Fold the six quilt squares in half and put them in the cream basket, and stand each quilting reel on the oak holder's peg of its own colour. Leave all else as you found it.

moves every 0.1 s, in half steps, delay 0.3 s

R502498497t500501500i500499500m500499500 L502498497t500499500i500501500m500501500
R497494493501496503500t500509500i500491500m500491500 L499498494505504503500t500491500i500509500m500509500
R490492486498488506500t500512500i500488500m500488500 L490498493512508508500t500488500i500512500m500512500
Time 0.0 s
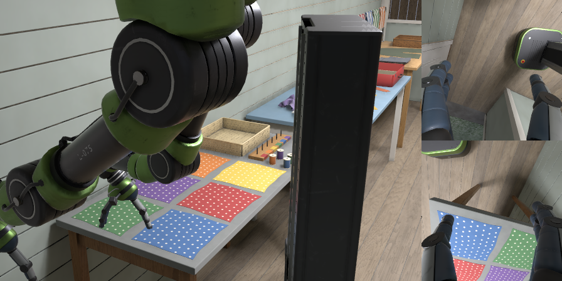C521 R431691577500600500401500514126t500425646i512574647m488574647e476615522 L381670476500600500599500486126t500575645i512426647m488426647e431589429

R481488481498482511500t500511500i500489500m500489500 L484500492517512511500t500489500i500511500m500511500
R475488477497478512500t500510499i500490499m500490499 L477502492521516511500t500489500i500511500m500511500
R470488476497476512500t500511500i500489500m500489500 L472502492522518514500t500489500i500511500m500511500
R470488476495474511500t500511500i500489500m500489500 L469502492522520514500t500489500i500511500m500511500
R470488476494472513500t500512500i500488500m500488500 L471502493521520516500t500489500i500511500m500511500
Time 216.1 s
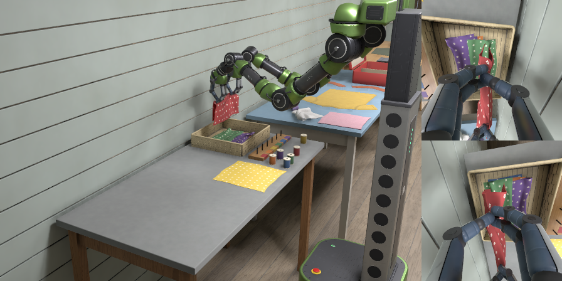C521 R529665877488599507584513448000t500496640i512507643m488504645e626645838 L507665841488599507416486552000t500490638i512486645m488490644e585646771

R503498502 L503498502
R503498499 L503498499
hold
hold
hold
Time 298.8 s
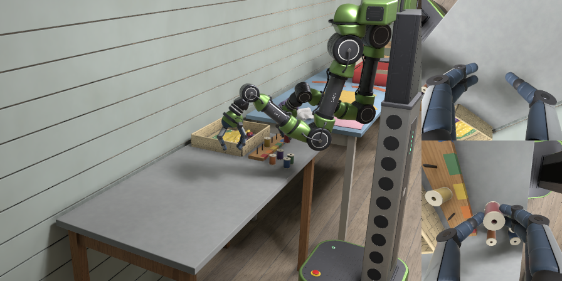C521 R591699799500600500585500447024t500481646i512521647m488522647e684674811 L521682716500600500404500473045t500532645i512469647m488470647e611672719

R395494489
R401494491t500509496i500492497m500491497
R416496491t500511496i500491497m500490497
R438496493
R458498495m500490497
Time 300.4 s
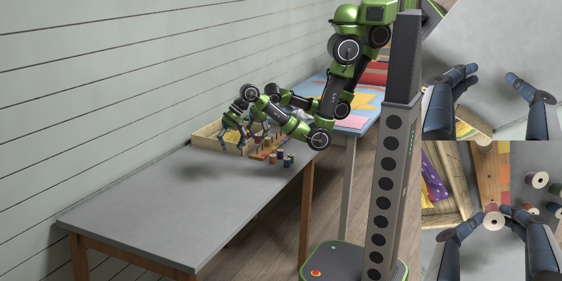C521 R556700796500600500585500447023t500481645i512520646m488522647e653666804 L521682716500600500404500473045t500532645i512469647m488470647e611672719

R503516502
R504516500
R503518502
R503522499
R502524501
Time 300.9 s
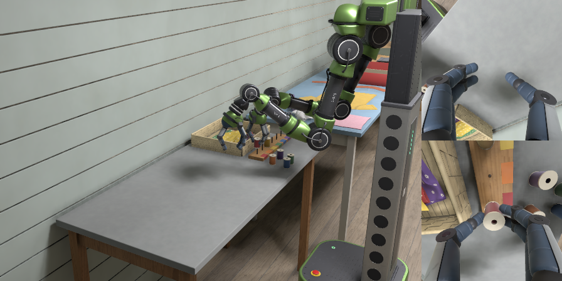C521 R556705796500600500585500447023t500481645i512520646m488522647e654667804 L521682716500600500404500473045t500532645i512469647m488470647e611672719

R502526501
R502524501
R502520501
R503516499
R503510499
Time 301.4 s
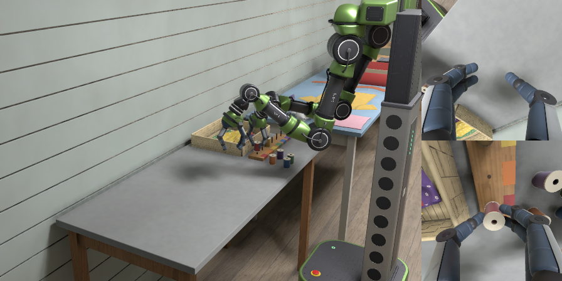C521 R556710796500600500585500447023t500481645i512520646m488522647e654667805 L521682716500600500404500473045t500532645i512469647m488470647e611672719

R503506499
hold
hold
hold
Rt500508498i500493498m500492498
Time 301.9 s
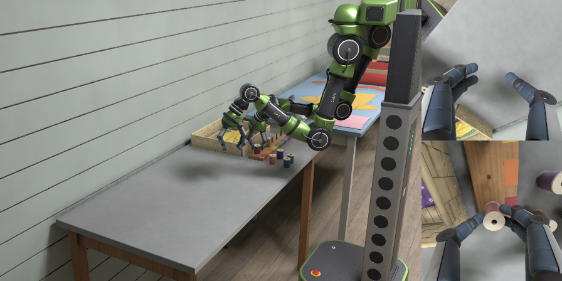C521 R556713796500600500585500447023t500481645i512520646m488522647e655667805 L521682716500600500404500473045t500532645i512469647m488470647e611672719

Rt500503499i500498499m500497499
Rt500499500i500501500m500501500
Rt500498500i500502500m500502500
Rt500497500i500503500m500503500
Rt500496500i500504500m500504500
Rt500490500i500510500m500509500
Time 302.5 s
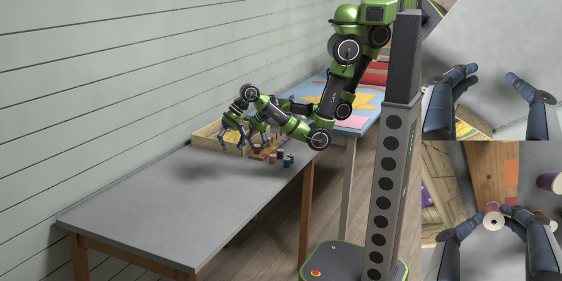C521 R556713796500600500585500447025t500480646i512521646m488522647e655667805 L521682716500600500404500473045t500532645i512469647m488470647e611672719

Ri500507500m500506500
hold
hold
hold
hold
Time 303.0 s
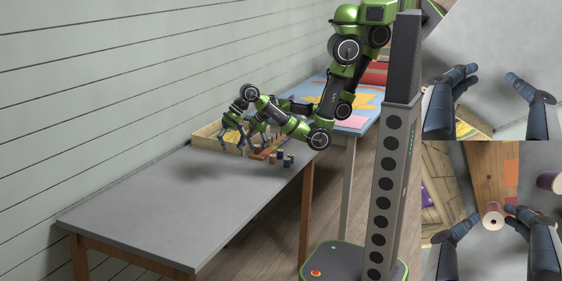C521 R556713796500600500585500447039t500472646i512528647m488529647e655667805 L521682716500600500404500473045t500532645i512469647m488470647e611672719

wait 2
R502496501
R502490501
R502484501
R502476501
R503466499
R510448492
R519432481
